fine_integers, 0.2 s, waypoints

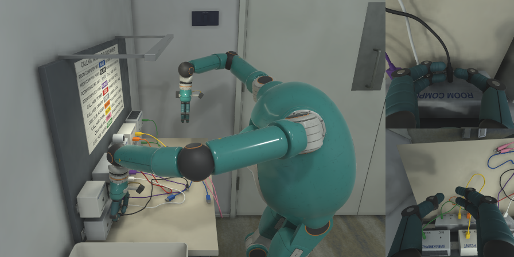R 402 -325 192, 4 0 -100, -1 100 0, 21, tips 0 -19 145, 12 19 147, -12 19 147. L 611 200 33, 11 0 -99, 6 100 0, 14, tips 0 16 130, 12 -15 130, -12 -14 130. Base. Camera 339 1010 682, 2 -93 -38, -100 -2 -1
40151,-32535,19248,-198,31052,-71,2080,0,-1929,14502,1152,1866,14688,-1152,1856,14681,61098,19964,3306,902,30298,-10,1361,0,1609,12968,1151,-1501,13042,-1152,-1424,13019,0,0,0

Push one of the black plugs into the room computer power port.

40170,-32537,19242,-210,30997,116,2046,0,-1919,14504,1152,1878,14683,-1151,1825,14674,59701,19345,5918,951,30296,23,2058,0,1805,12968,1151,-1699,13042,-1152,-2323,13252,14,-12,-1
